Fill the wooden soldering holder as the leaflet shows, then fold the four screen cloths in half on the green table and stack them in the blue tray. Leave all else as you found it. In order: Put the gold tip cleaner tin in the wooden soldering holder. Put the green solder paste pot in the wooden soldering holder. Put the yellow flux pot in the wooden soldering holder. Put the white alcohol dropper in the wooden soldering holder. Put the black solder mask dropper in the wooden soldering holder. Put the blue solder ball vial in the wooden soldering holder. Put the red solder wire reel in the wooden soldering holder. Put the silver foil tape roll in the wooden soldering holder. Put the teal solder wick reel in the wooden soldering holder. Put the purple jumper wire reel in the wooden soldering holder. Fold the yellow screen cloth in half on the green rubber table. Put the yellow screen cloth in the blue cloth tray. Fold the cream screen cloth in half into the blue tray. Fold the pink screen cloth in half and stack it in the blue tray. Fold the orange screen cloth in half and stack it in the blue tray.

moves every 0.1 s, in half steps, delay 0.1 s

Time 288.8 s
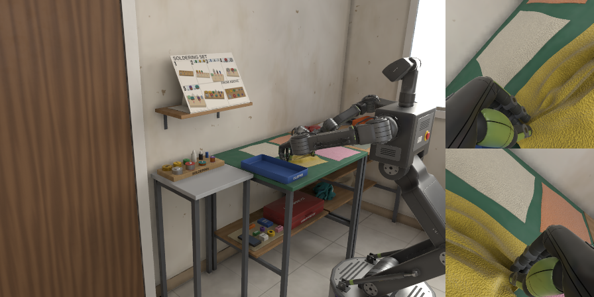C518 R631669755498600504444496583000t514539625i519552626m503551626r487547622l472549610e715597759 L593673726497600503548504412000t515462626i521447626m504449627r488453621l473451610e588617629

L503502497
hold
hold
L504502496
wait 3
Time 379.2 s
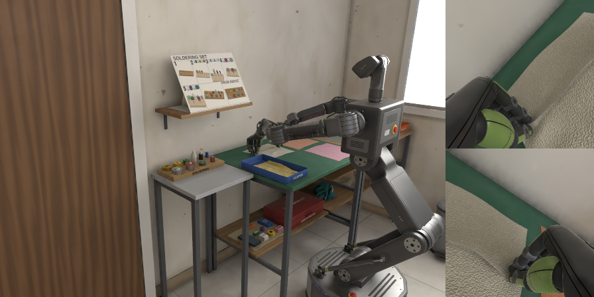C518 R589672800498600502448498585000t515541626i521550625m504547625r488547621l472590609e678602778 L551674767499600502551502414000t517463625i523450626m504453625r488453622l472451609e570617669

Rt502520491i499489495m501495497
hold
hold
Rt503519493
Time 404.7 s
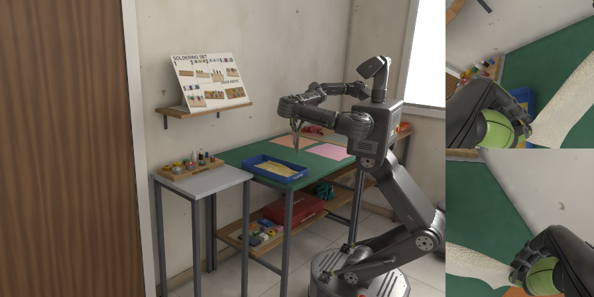C518 R605625773500600500404500529000t515541625i521556625m504553626r487547622l472549609e701581791 L601627723500600500595500469000t516463625i523450626m504454625r488453622l472451609e578582655

B491497573
B490496577
B490496579
B490496582
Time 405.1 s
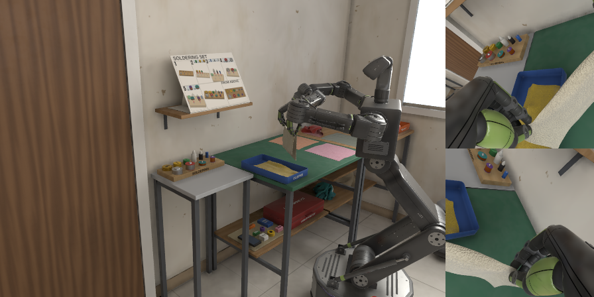C518 R586625750500600500400500506000t515541625i521556625m504553626r487547622l472549609e676581790 L594627700500600500600500492000t516463625i523450626m504454625r488453622l472451609e587582629

B491496580
B491496577
L501498498500498500500 B491496574
B492496569
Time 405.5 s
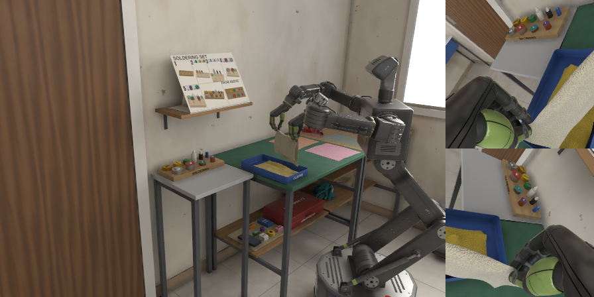C518 R573625723500600500402500483000t515541625i521556625m504553626r487547622l472549609e650581783 L592627676500600500599500516000t515463625i523450626m504454625r488453622l472451609e602582605

B492497563
B493498557
B494498550
B495498540
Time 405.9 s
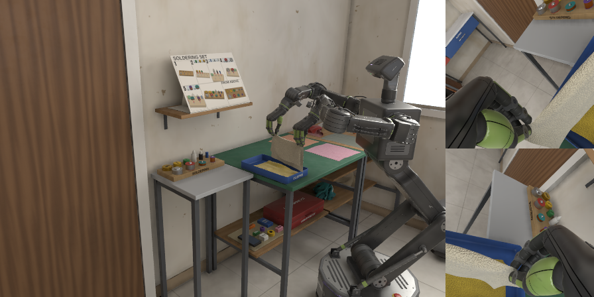C518 R568625701500600500406500466000t515541625i521556625m504553626r487547622l472549609e633581773 L594627659500600500594500533000t515463625i523450626m504453625r488453622l472451609e616582591

B496498530
B498499520
B499500510
hold
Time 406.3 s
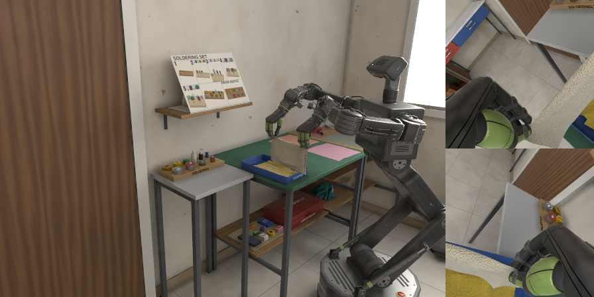C518 R566625693500600500409500460000t515541625i521556625m504553626r487547622l472549609e627581769 L596627652500600500592500540000t515462625i523450626m504453625r488453622l472451609e623582586

hold
hold
hold
hold
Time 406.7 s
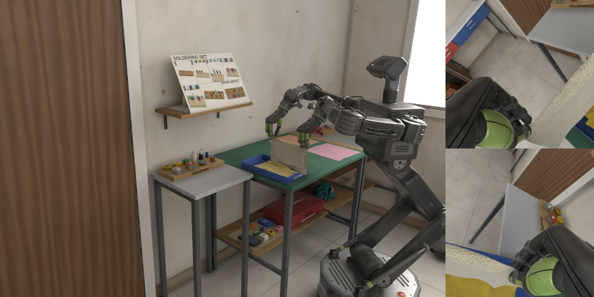C518 R566625693500600500408500460000t515541625i521556625m504553626r487547622l472549609e627581769 L596627652500600500592500540000t515462625i523450626m504453625r488453622l472451609e623582586

hold
hold
hold
hold
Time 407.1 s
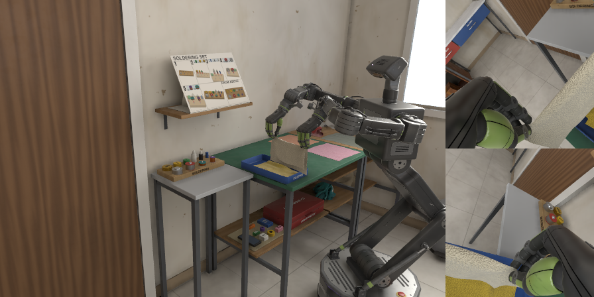C518 R566625693500600500408500460000t515541625i521556625m504553626r487547622l472549609e627581769 L596627652500600500592500540000t515462625i523450626m504453625r488453622l472451609e623582586

hold
hold
hold
hold
